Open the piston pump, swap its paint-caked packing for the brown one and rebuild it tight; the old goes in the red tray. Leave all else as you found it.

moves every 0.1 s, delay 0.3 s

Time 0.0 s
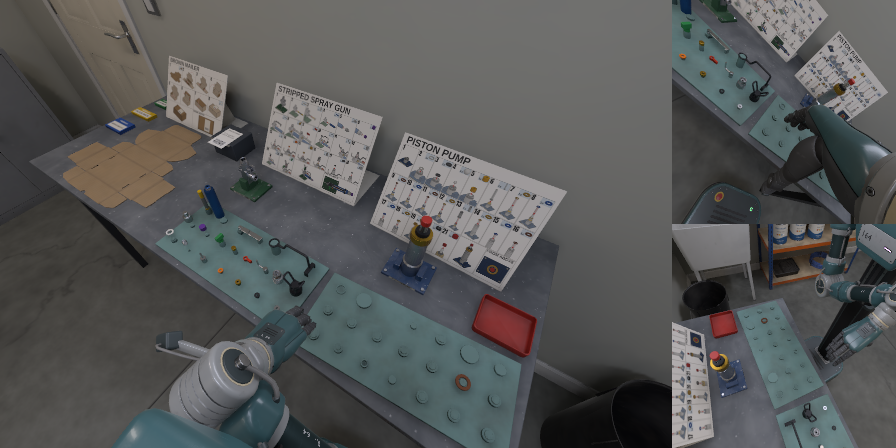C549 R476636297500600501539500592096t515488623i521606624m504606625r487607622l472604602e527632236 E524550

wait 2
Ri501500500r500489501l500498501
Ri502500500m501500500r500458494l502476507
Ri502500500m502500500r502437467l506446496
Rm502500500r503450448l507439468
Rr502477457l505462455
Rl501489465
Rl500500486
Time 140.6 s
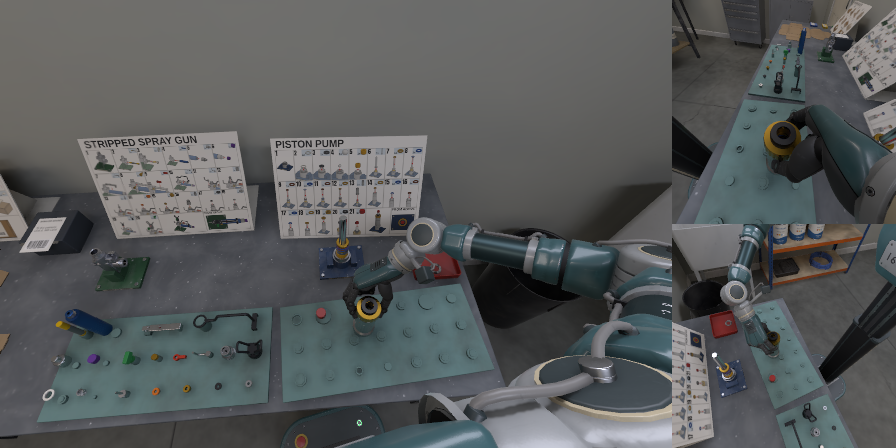C554 R519655308495587451401500511037t513521624i523573625m506573625r490540559l479540554e607581290 E485555

R499444500t508543482r499501499l500501498
R499444500
R497445503
R495447511r500501499
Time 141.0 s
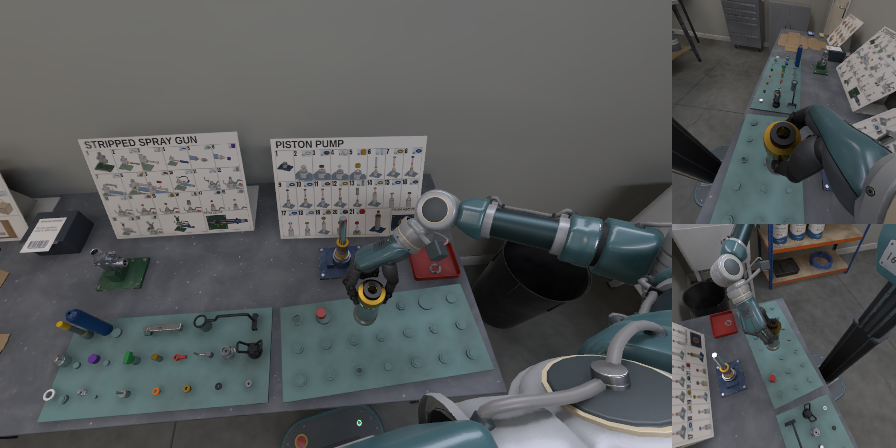C554 R519635308495587451401500511037t513521624i523573625m506573625r490541557l479541553e612571289 E485555

R492453522
R489464534e485501523
R486476543
R485487549
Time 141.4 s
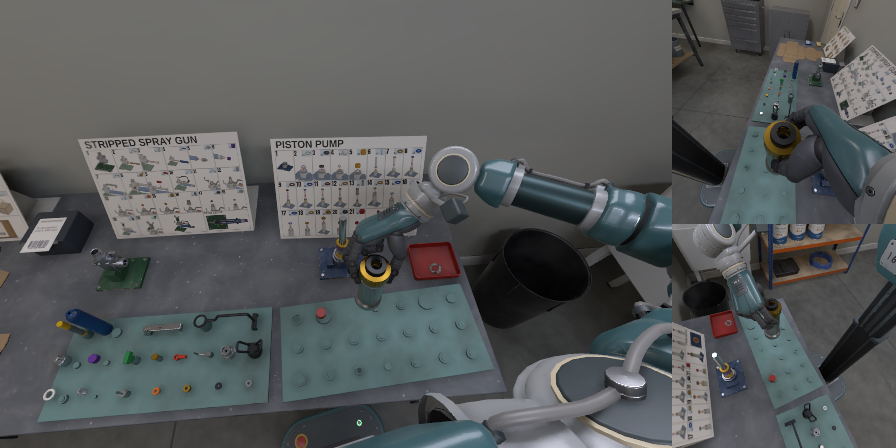C554 R518612312495587451401501510037t514521624i523573625m506573625r490542556l478542551e611567292 E485555

R485494550
R485497549
R485498547
R487498542e468502525
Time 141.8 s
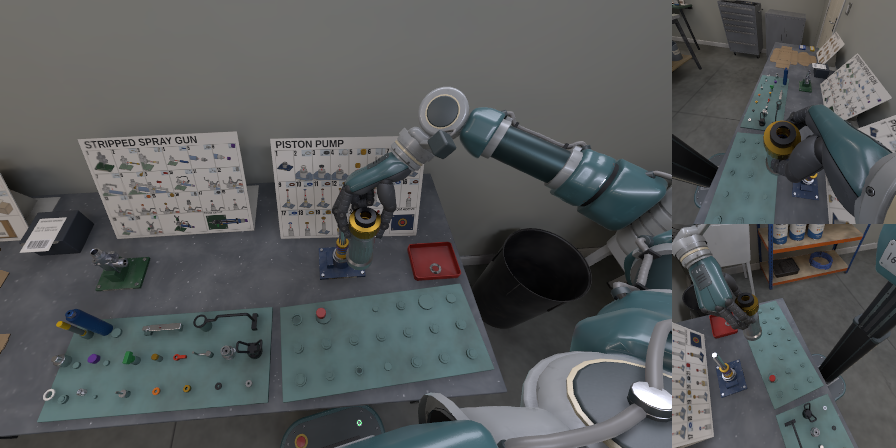C554 R512604331495587450401501510037t514521624i523573625m506573625r490542556l478542551e600571304 E485555

R490500534e473499520
R494503520e483500511
R497506507e491502505
R499504501e496503501
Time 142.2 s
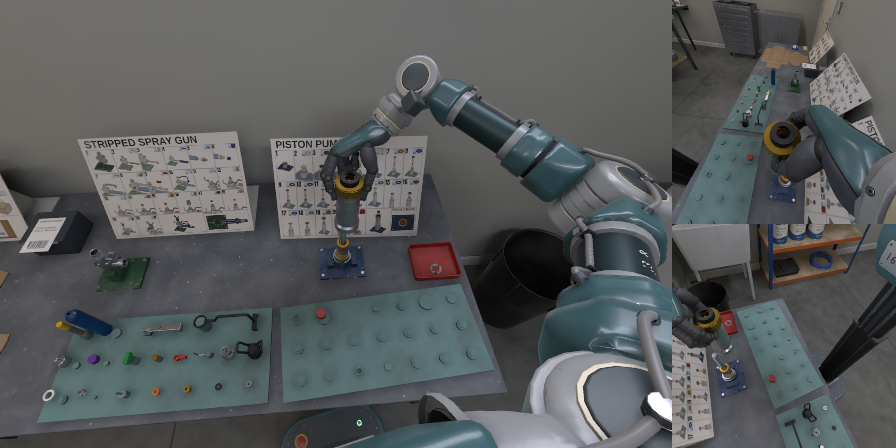C554 R507604350495586450401501510037t514521624i523573625m506573625r490542556l478542551e586573314 E485555

R499501500e497501501
Re498500501
hold
R499497499
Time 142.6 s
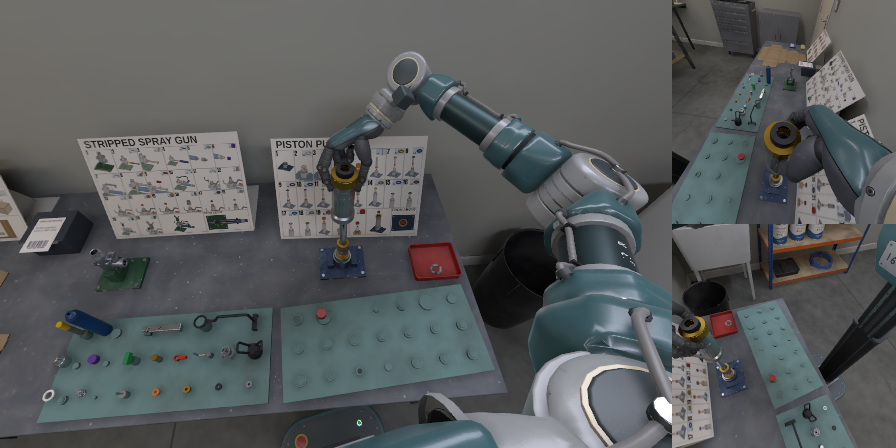C554 R505607354495587450401500510037t514521624i523573625m506573625r490542556l478542551e584574316 E485555

hold
hold
R500501498
R501506497501500499500
R501511497t508543482r500501500
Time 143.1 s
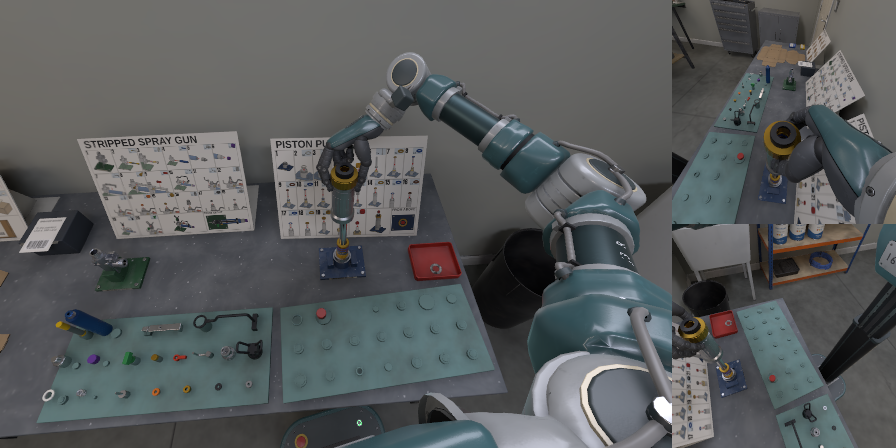C554 R505607355495587450401501510037t514521624i523573625m506573625r490542556l478542551e584574316 E485555

R500514498
R499519499
R499524498
R499526498
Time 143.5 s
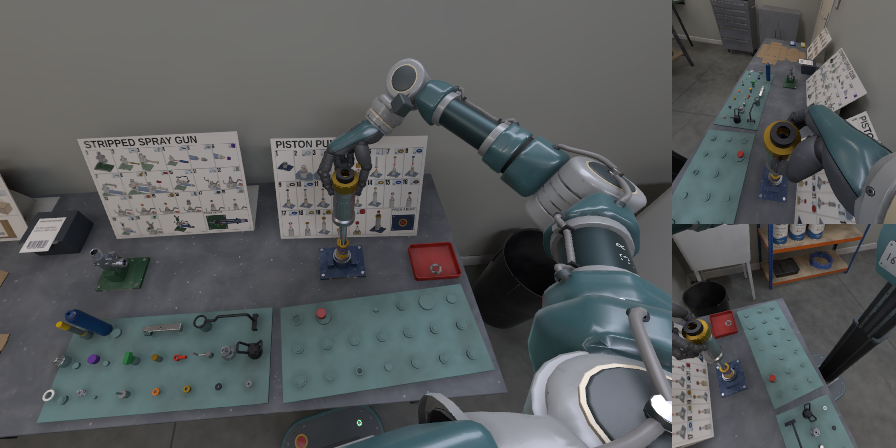C554 R506611354496587451401501510037t514521624i523573625m506573625r490543556l478542551e584576315 E485555

R499525498e496508499
R500521498e496506500
R500516499e496505500
R500508499
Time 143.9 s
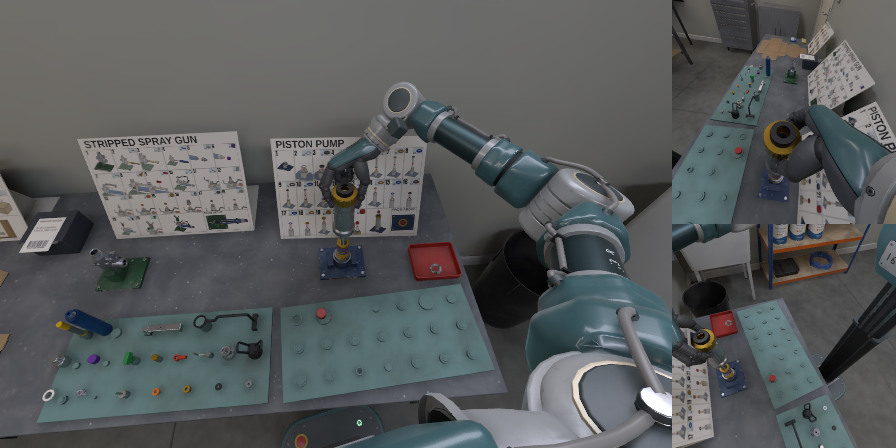C554 R506623354496587451401501510037t515521624i523573625m506573625r490543556l478542551e583580314 E485555

R499503499
R499500499
hold
hold
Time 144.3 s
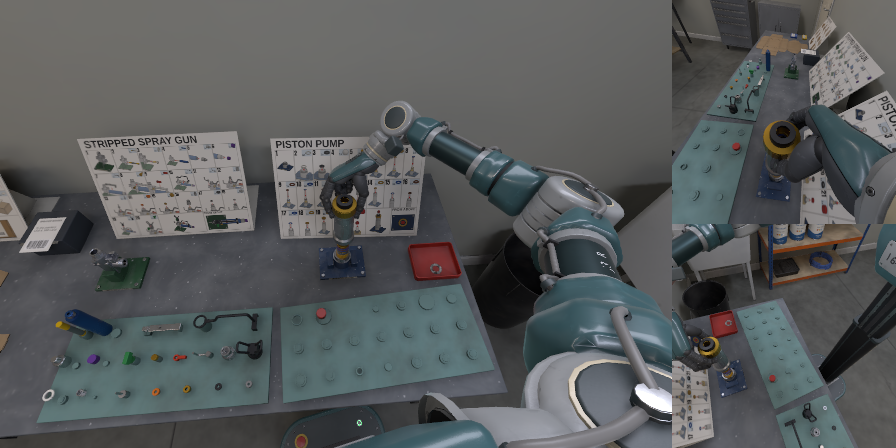C554 R506630354496587451401501510037t515521624i523573625m506573625r490543556l478542551e582582313 E485555

R499497498
hold
hold
R499499499
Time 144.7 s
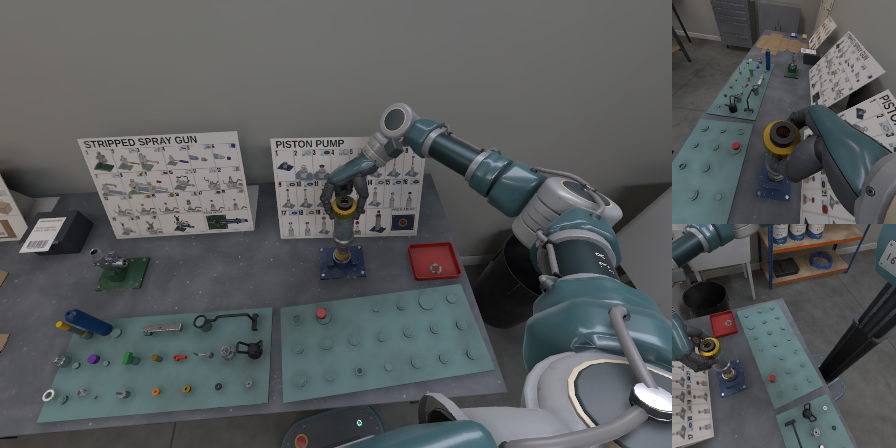C554 R506630354496587451401501510037t515521624i523573625m506573625r490543556l478542551e582582313 E485555

R499501500501500500500
R498503499
R499503499
R499504498
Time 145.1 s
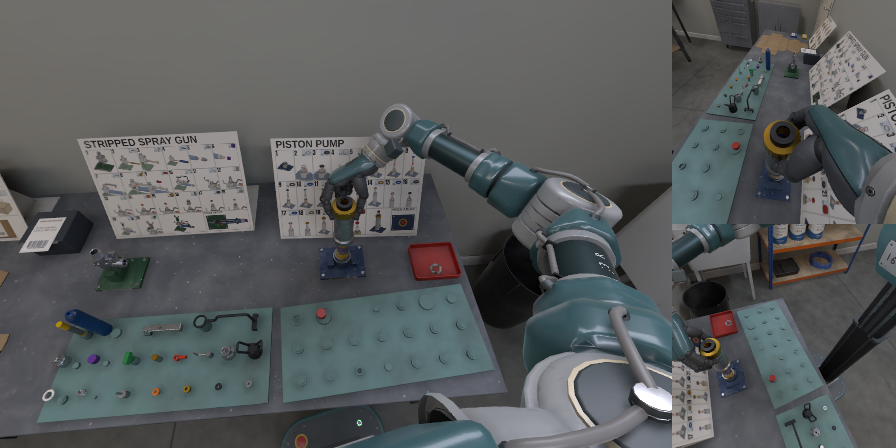C554 R506631354496587452401501510037t515521624i523573625m506573625r490543556l478542551e582582313 E485555

R499505498
R499507499
R500509499
R500510499
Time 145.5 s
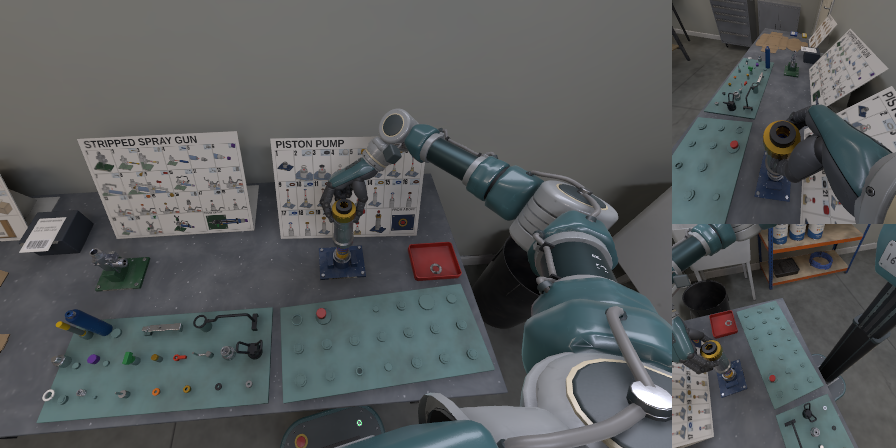C554 R505635354496588452401501510037t515521624i523573625m506573625r490543556l478542551e582583313 E485555

R500511498
R499511498
R499511499
R499510499
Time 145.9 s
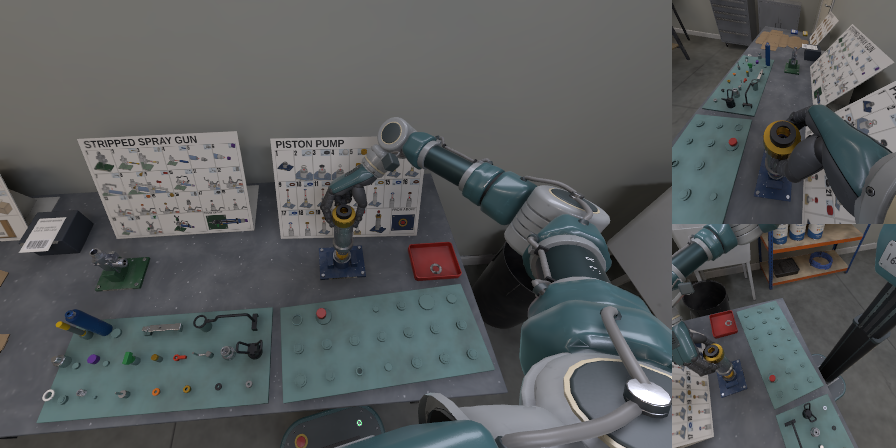C554 R506640354496587452401501510037t515521624i523573625m506573625r490543556l478542551e580586312 E485555

R499511499
R499510499
R499508499
R499505499t505543482i498477493
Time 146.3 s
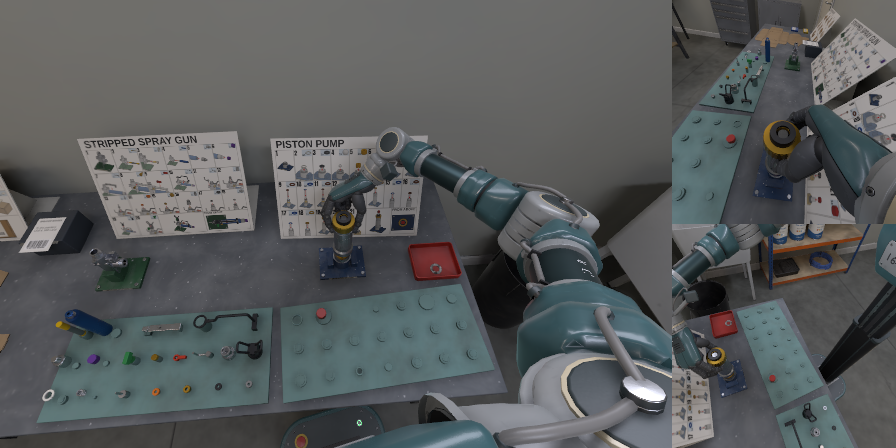C554 R505646354496587452401501510037t515521624i523573625m506573625r490543556l478542551e578588312 E485555

R499504498
R499504498
R499504499
R499503499
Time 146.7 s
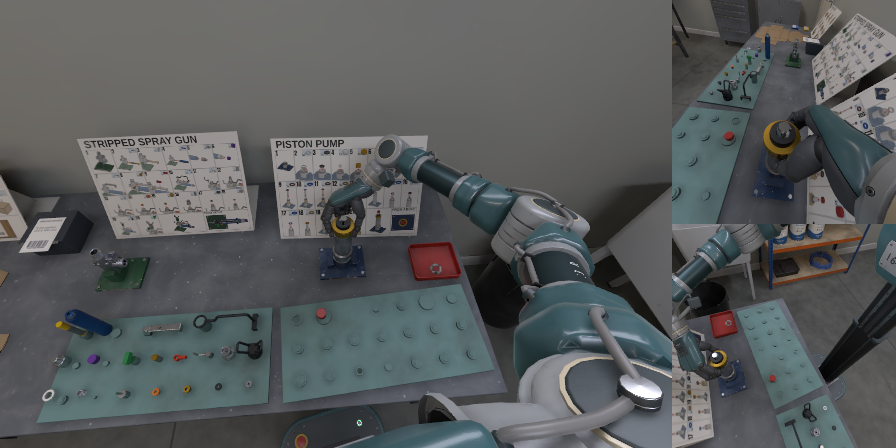C554 R505650354496587452401501510037t514521624i524573625m506573625r490543556l478542551e577590312 E485555

R499502499
R499501499
hold
hold
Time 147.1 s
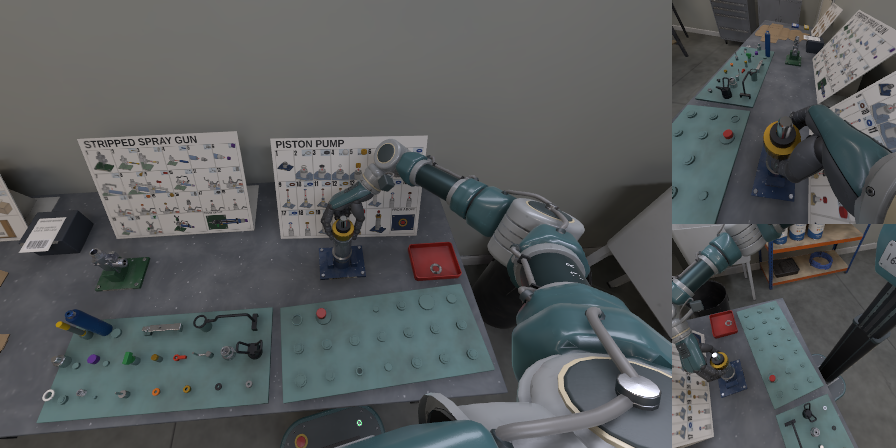C554 R505653354496588452401501511037t513521624i524573625m506573625r490543556l478542551e576591312 E485555

R500499498
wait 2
Rt508543482
R500499498500501500500
R500498498500507500500e507498497
R501498498500515500500
R502499497501531500500
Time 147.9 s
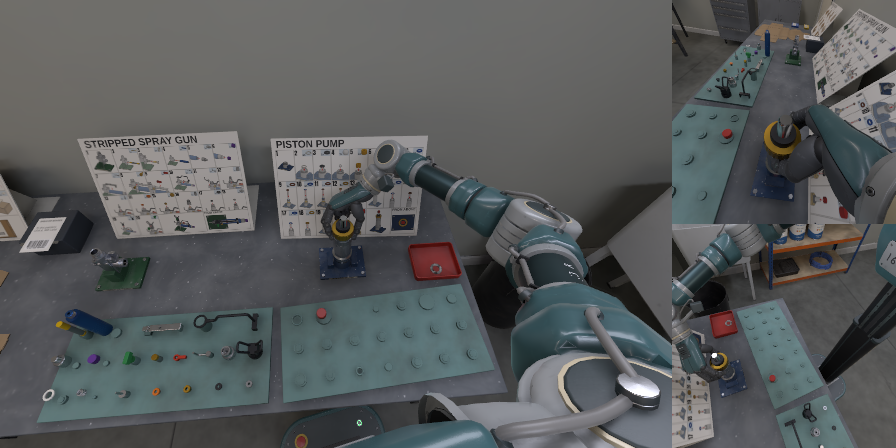C554 R505653355495588452401501512037t514521624i524573625m506573625r490543556l478542551e576591312 E485555

R503499497501543499500
R503499496501542500500e539490475
R502499497500534500500e528487483
R502499497500530500500
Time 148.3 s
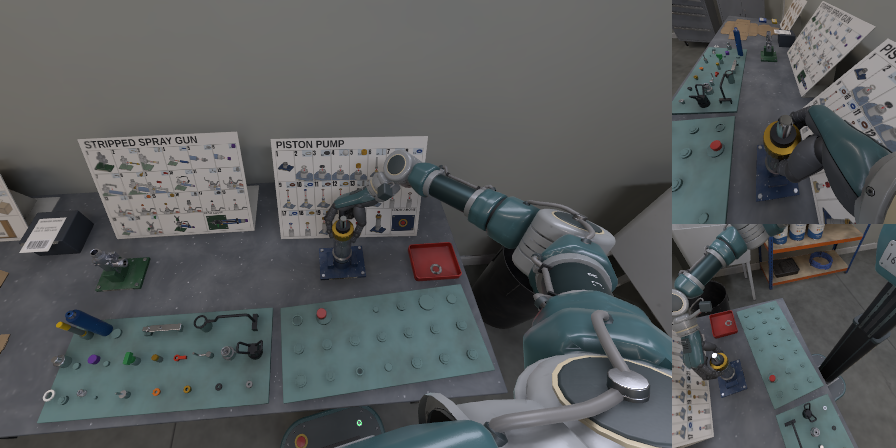C554 R505653355477588458413502550037t514521624i524573625m506573625r490543556l478542551e589590303 E485555

R501499496500529500500e516496486
R500499495500527500500e510510481
R499498495500526500500e504523475
R498498495501527500500e498533471
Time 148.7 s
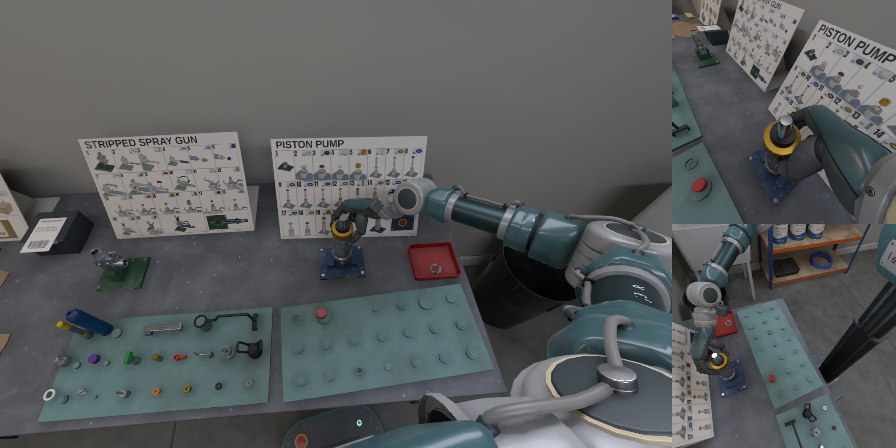C554 R506653355461588473445502584037t514521624i524573625m506573625r490543556l478542551e599586297 E485555

R498499495501530500500e491540467
R498499495500535500500
R498499495500541500500
R497498495501547499500
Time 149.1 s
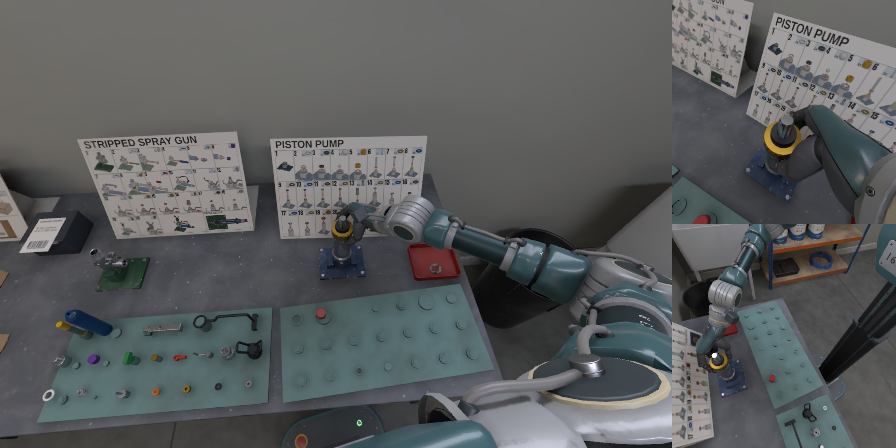C554 R505653354453588491483501599037t514521624i524573625m506573625r490543556l478542551e599599285 E485555

R497498495501551499500e442551475
R496498496501553499500e431544484
R496498497501552499500e425534492
R496498497501545499500t509543482e433521499
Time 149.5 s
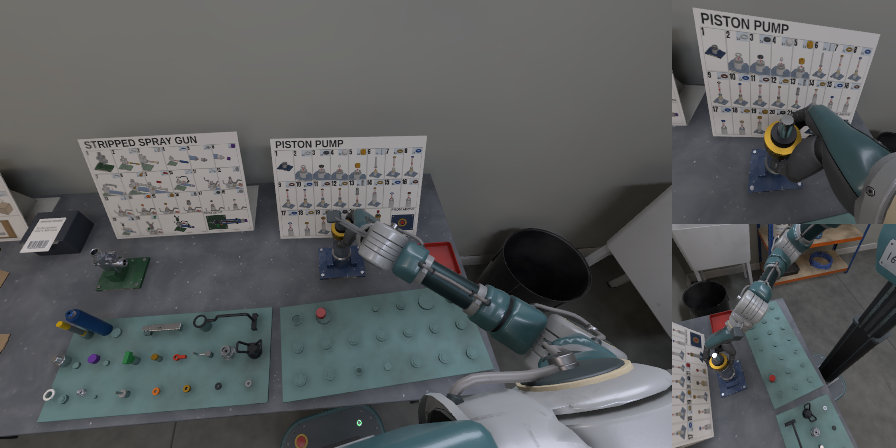C554 R505653354457588522548502588037t514521624i524573625m506573625r490543556l478542551e582619272 E485555

R497498498501535499500e446511504
R498498499500521499500
hold
R499497500
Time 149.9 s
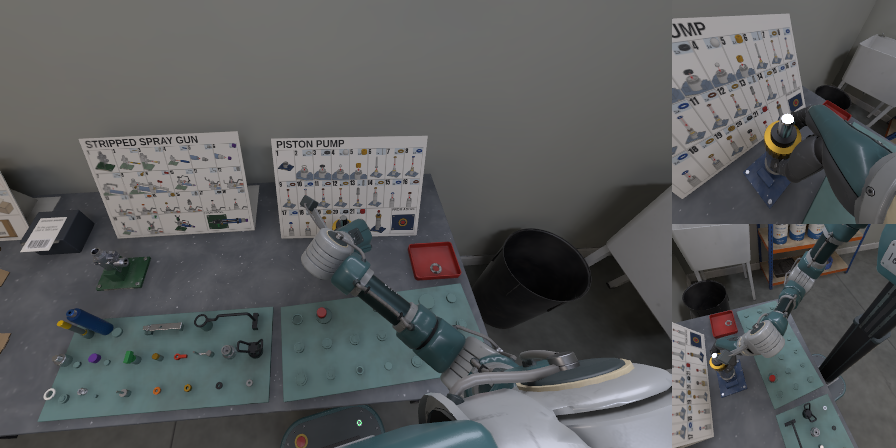C554 R506654354479587544591501541037t515521624i524573625m506573625r490543556l478542551e556630270 E485555

hold
R499499500t505536488i498481495m499483494
Rt502514497i499493499m500493498
R499499500t500499500i500501500m501500500
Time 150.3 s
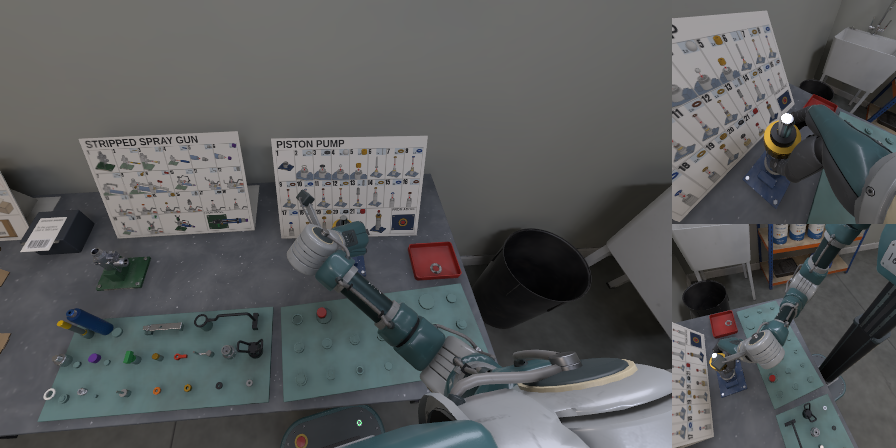C554 R506653354482588545594501535038t515521624i524573625m506573625r490543556l478542551e552630271 E485555

Ri500501500m501501500
Rt501499500i500502500m500502500
Rt501499500i500502500m500502500
Rt501496500i500505500m500505500r500500501l500500501
Rt501493500i500506500m500508500r500498503l500499504
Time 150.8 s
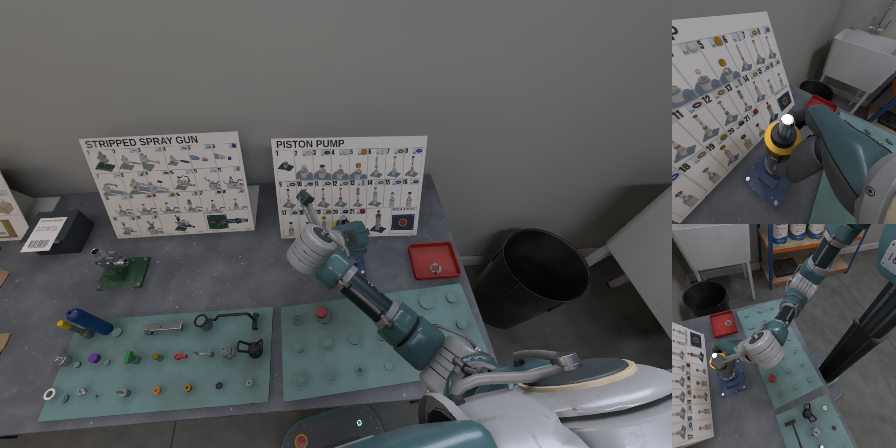C554 R506653355482588545594501535043t515517624i524575625m506575626r490543556l478542551e552630271 E485555

Rt500495500i500504500m500505500r500497504l500499503
Rt500499500i500501500m500501500r500497504l501498505
R499500499500499500500i500499500m500498500r500499506l500500503
R500500499500489500500l500500503
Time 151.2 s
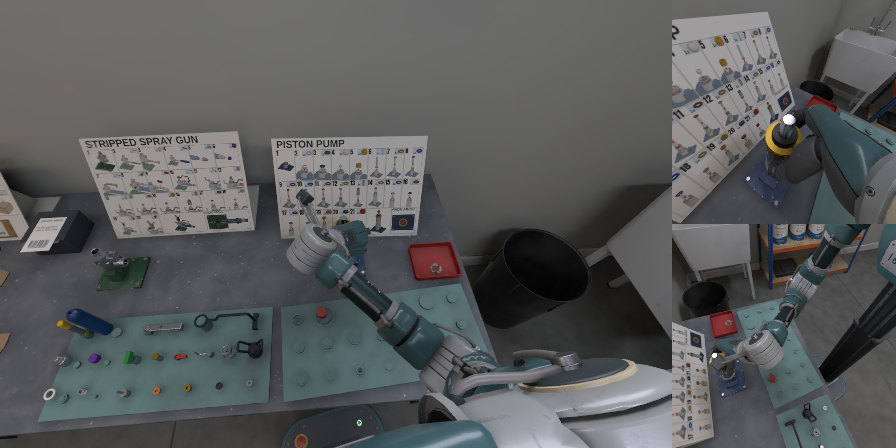C554 R506653355483588545594501535055t515512624i524581625m506582626r490541559l478541554e552630271 E485555

R502500500500476500500l500500502
R504500501500461500500r500500502e561484500
R503500502499449501500t500501500r500500501e577470506
R502499502499443501500l501500501
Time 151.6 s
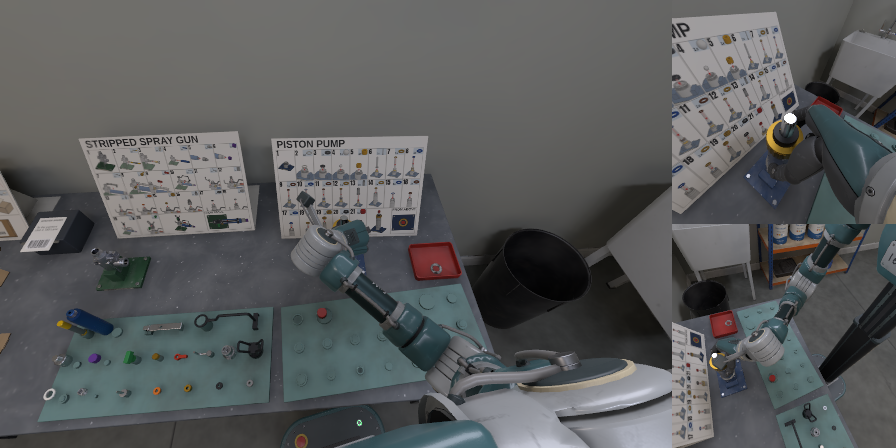C554 R506654355475588541587501550052t515513624i524580626m506580626r490540565l478540558e560629270 E485555

R500498502500442501500e571447524
R499498501500450501500
R501498502500459501500l500499501
R500498502499464501500
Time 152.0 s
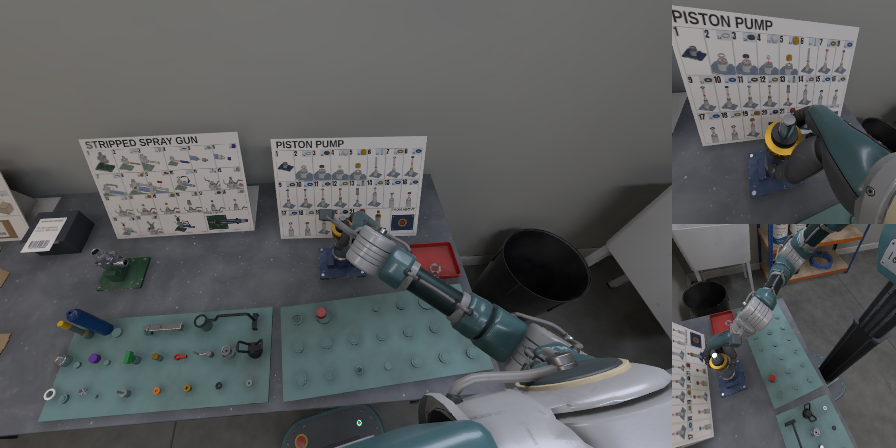C554 R505654355453588507516501599052t516514624i524580626m506580626r490540566l479540559e589613276 E485555

R500498502499467501500
R501498503500470501500
R501498503500471501500
R500498503500471500500
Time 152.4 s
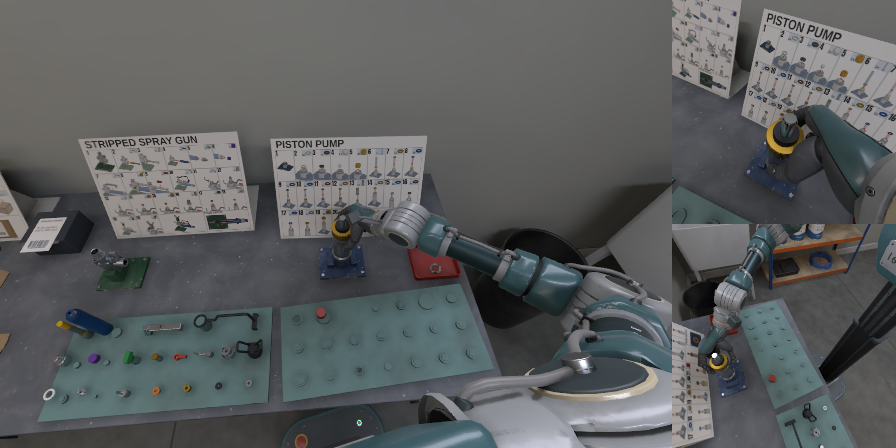C554 R505654354456588481464502593051t516514624i524580626m506580626r490540566l479539560e599595289 E485555

R497499502500468500500
R496499501500463501500
R495498500500459501500
R495499500500453501500
